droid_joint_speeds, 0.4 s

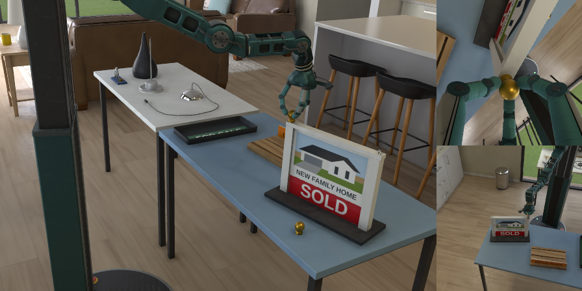R joints 0 56 38 12 -72 150, 650 3 317, -24 -13 -96, -84 -46 27, 28, tips 0 -23 152, 19 11 152, -20 11 152. Torso joints 827. Base. Camera 100 -1467 890, 18 89 -41, 98 -18 3

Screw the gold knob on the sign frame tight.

[0.00, 0.03, -0.05, 0.45, -0.54, -1.74, 0.76, 0.000, -0.011, -0.001, 0.009, 0.005, -0.001, -0.008, 0.005, -0.001, 0.000, 0.000, 0.000, 0.000]
